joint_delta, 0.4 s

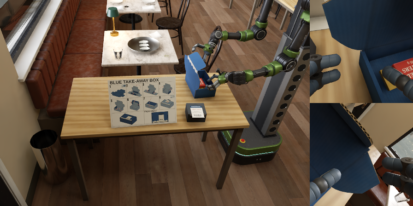R joints 0 -5 100 40 -62 -2, 618 -126 218, 95 25 -19, 31 -58 75, 54, tips 0 -36 134, 12 35 135, -12 35 135. L joints 9 2 85 63 -79 29, 607 146 145, 74 -32 -59, -39 -92 1, 54, tips 0 36 133, 12 -35 135, -12 -35 135. Torso joints 758. Base. Camera 1271 1470 1173, -17 -74 -65, -98 20 3

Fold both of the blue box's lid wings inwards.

R675704248762107646499t500500500i500500501m500500501 L583634381549270358501t500500500i500500500m500500500 B500500500
